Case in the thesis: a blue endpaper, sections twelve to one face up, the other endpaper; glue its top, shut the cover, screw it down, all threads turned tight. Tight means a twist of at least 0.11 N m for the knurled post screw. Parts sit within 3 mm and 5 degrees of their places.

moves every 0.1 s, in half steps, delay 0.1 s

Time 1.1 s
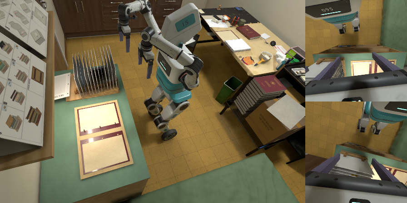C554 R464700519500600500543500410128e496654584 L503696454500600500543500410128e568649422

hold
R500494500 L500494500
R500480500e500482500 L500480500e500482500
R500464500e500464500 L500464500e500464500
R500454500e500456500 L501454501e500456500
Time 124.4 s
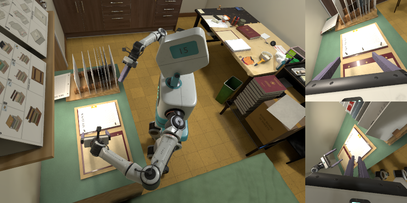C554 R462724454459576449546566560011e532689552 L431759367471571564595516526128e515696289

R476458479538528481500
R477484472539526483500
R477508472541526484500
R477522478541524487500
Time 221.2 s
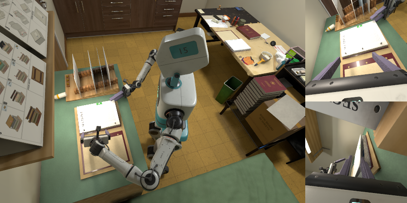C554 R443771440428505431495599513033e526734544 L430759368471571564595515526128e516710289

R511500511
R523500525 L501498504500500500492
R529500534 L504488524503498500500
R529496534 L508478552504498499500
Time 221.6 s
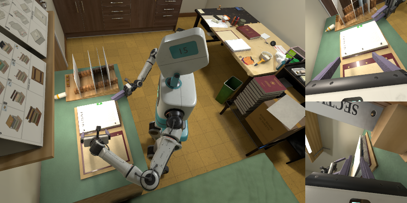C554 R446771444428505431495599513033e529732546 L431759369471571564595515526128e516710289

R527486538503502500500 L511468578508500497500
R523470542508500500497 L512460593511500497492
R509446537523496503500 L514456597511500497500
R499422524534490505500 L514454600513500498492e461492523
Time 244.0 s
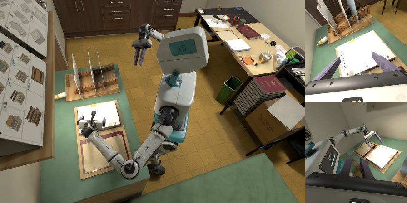C554 R492693465485544412419546537031e550708556 L423759396486571569599515506128e493714301

R499500499 L500500497
R497500497
hold
hold
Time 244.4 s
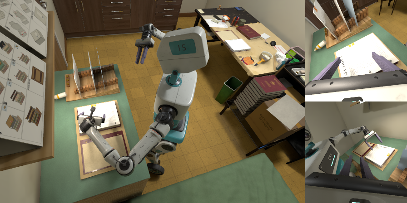C554 R494693467482545412421546540031e558708556 L422759401488571569599515502128e486713305

hold
L487488519503496500492
L472476540506490497500
L458464560508486497500
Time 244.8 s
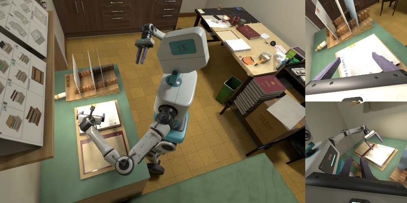C554 R494693467482545412421546540031e557708556 L420757404487570570599514505128e486714305

L450458571513486498500
L448454575516486498492
L446454573517486497500
L446452573517488497492
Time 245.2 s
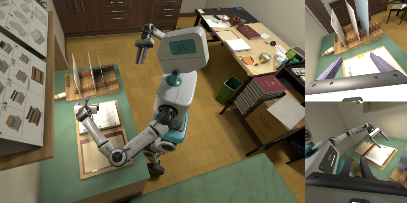C554 R494693467482545412421546540031e558708556 L410748419481564575598510516112e476715315

L446452573517490497500
L444452571518490498492
L440454570518490498500
L440454567518492498492
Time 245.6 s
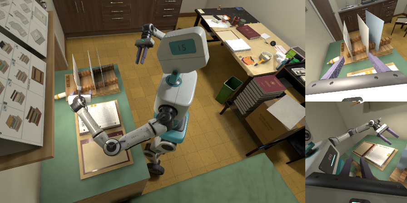C554 R494693467482545412421546540031e558708556 L398738435477554581597505524096e468716328

L440454564520492500500
L448462553516492501492
L461474537511492503500
L479484519507494501492
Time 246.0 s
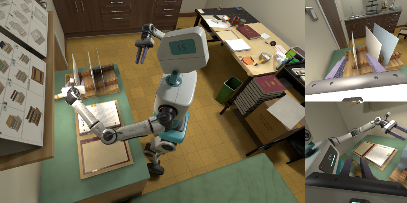C554 R494693467482545412421546540031e558708556 L386729449473544586596501529080e462715343

hold
L499500499500500500492
hold
L500500500500500500492
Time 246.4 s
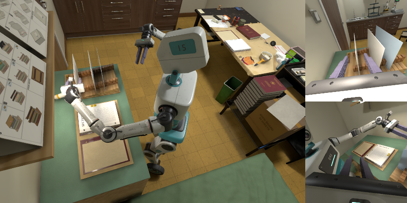C554 R494693467482545412421546540031e558708556 L384728450472543586595500531064e461715346

hold
L499504507501500501492
L493508521
L488516535500500500492
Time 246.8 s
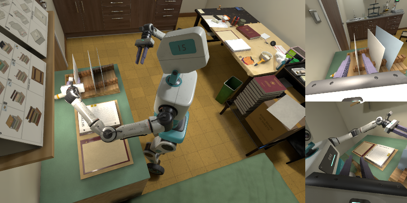C554 R494693467482545412421546540031e558708556 L384728451472542586595500531048e461715346

L483520543
L485522544499498501492
L488518535
L492512523500500500492
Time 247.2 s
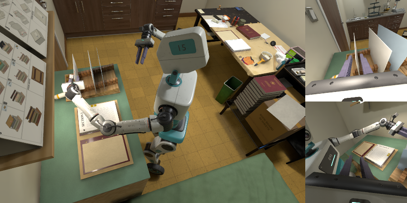C554 R494693467482545412421546540031e558708556 L381733460471542586595501531032e459716356

hold
L499500501500500500492
hold
L500500500500500500494
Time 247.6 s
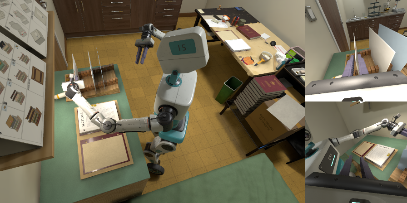C554 R494693467482545412421546540031e558708556 L380733462472542586595501531016e459716359

hold
L501500499500500500497
hold
L500500500500500500497
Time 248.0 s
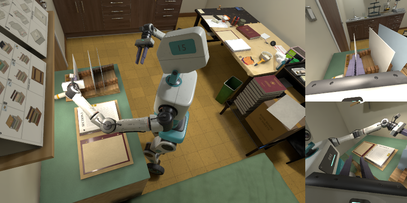C554 R494693467482545412421546540031e558708556 L380733462472542586595501531003e459716359

hold
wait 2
L500482500504500501500
L499460501509500503500
L499436501513500504500
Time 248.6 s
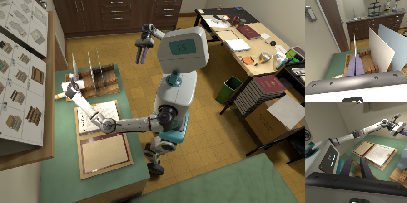C554 R494693467482545412421546540031e558708556 L380733462471542586595501531002e459716359

L503428497513500504500
L512434473511498506500
L524450445510496504500
L536474418507494501500e523502397
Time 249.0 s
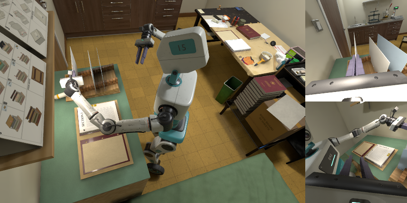C554 R494693467482544412421546540031e558708556 L381719460470534589595501532002e459714354

L544490403504494501500
L549500399503496500500
L547500401503498500500
L547500401503498500500
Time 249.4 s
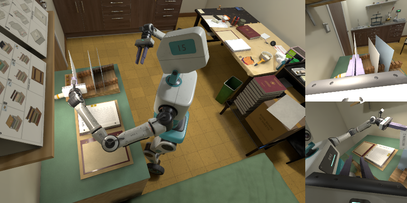C554 R494693467482544412421546539031e558708556 L390715440465530589593501537002e466715330

L549500399501496501500
L549500399500496500500
L550500401497498497500
L551502402493498496500
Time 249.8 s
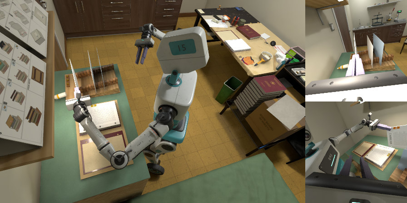C554 R494693467482544412421546539031e558708556 L400715418462530588592501540002e480715310

L554504402489498494500
L561502409489506492500
L569502424489516486500
L582492462496530482500
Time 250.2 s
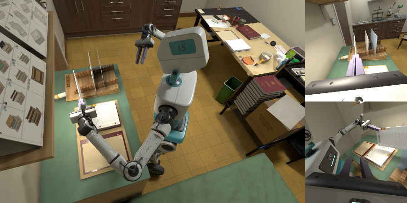C554 R494693467482544412421546539031e558708556 L412716397464538585592499539002e496708297

L593480499503542477500
L599472527507546476500
L602468541508546477500
L604468546507548476500e458508526
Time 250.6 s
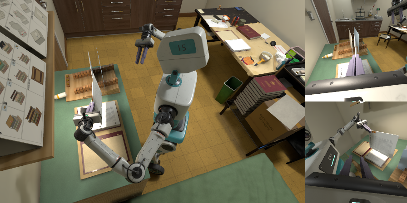C554 R494693467482545412421546540031e558708556 L432713394495543590598484513002e497707297

L605470544505548474500
L605474539505546474500
L602478527503544475500
L584484515503536477500
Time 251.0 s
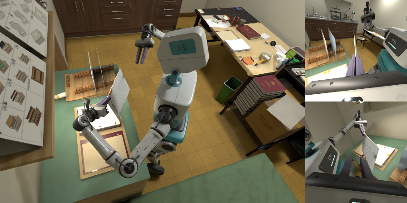C554 R494693467482545412421546540031e558708556 L455707403535537586591466478002e488710303

L561490506504526482500
L533496501503512489500
hold
hold
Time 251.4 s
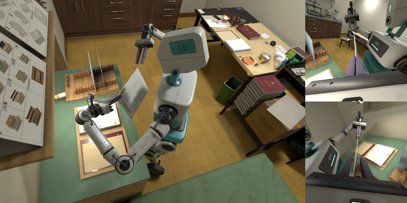C554 R494693467482545412421546540031e558708556 L469704405556530578580455460002e484712306

hold
hold
L500498500 B500500501
B500500511
B500500528
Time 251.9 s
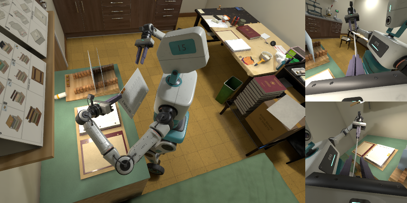C554 R493693467482545412420546539031e557708556 L469704404555530578580455461002e484712306

L500500497 B500500545
R499500496 L499500496501500499500 B500500555
L500500497 B500500557
B500500551
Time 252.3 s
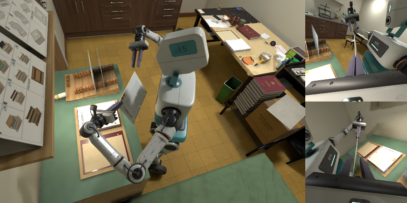C554 R487693456495545411416546528031e541708554 L472704391544530585585455472002e499712297

B500500537
B500500519
R500500503 L500498503
hold
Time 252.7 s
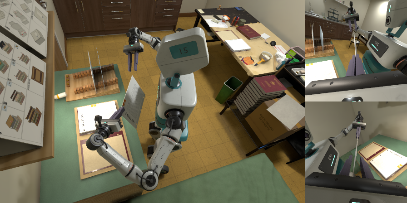C554 R484693448504545411413546519031e525708550 L475704382535530589587455481002e513712290

hold
L500500500
hold
R501500501
hold
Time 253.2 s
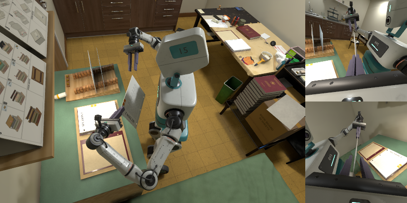C554 R484693449503545411414546520031e525708551 L475704383536530588587455480002e513712291

hold
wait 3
L500500500501502499500
hold
hold
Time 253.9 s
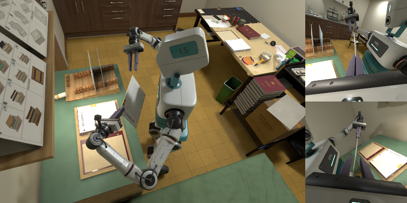C554 R484693449503545411414546520031e525708551 L475704383537530588587454479002e512712291

hold
R503506483
R504514465
R504520450501502501500
